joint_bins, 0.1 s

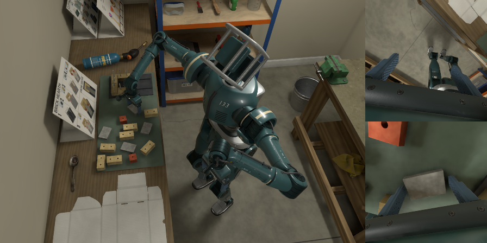R joints 40 86 -67 106 79 -66 12, 341 -455 29, 0 0 -100, 18 -98 1, 90. L joints 123 66 -91 114 116 -111 52, 353 297 377, 0 0 -100, 0 -100 0, 110. Torso joints 474. Base. Camera 777 664 1478, -35 -48 -80, -83 56 2

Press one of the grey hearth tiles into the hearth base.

128 128 128 128 128 128 128 209 128 128 128 128 128 128 128 255 128 128 128 128
